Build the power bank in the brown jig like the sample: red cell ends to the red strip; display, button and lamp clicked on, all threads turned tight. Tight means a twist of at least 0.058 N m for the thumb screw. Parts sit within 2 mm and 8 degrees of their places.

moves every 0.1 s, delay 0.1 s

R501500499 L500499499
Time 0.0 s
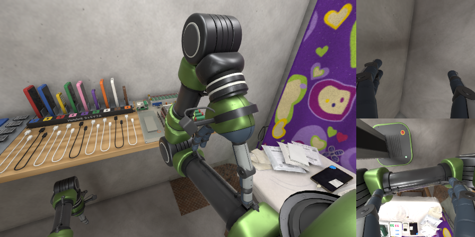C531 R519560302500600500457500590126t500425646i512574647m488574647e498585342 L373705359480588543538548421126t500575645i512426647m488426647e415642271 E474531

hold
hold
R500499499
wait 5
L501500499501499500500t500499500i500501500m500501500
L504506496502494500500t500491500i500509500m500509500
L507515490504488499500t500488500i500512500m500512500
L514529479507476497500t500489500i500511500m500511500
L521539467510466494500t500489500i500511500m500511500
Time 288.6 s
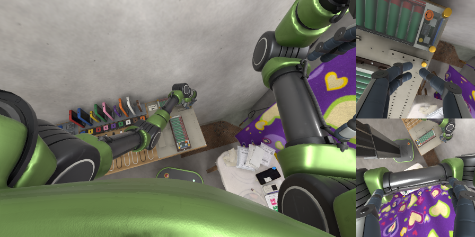C566 R558548283500600500517500599126t500425646i512574647m488574647e564573328 L519727377500600498580501560013t500515645i512486647m488486647e466642295 E510566

hold
hold
hold
hold
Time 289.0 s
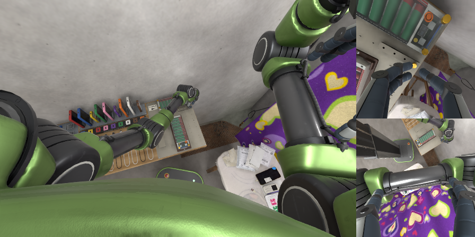C566 R558548283500600500517500599126t500425646i512574647m488574647e564573328 L520728378500600500575500566013t500515645i512486647m488486647e467642295 E510566

L500499499500500500500
hold
L500499499
hold
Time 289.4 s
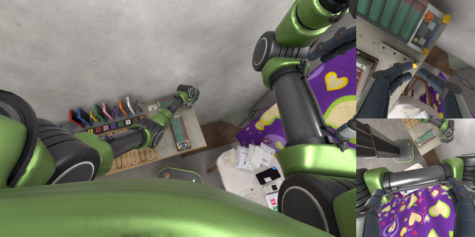C566 R558548283500600500517500599126t500425646i512574647m488574647e564573328 L520728378500600500575500566013t500515645i512486647m488486647e468641295 E510566

hold
L499502499
L499507499
L499511499
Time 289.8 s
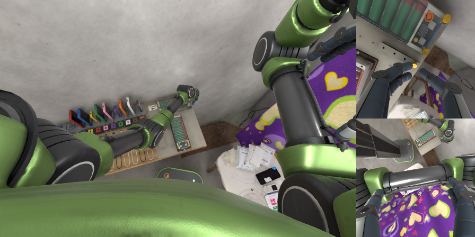C566 R558548283500600500517500599126t500425646i512574647m488574647e564573328 L520729378500600500575500566013t500515645i512486647m488486647e468641296 E510566

L499514499
L499513499
L499510499
L499505499
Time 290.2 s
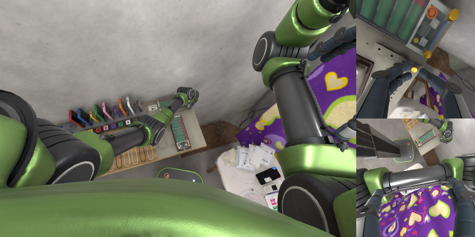C566 R558548283500600500517500599126t500425646i512574647m488574647e564573328 L520734378500600500575500566013t500515645i512486647m488486647e469639298 E510566

hold
hold
hold
hold
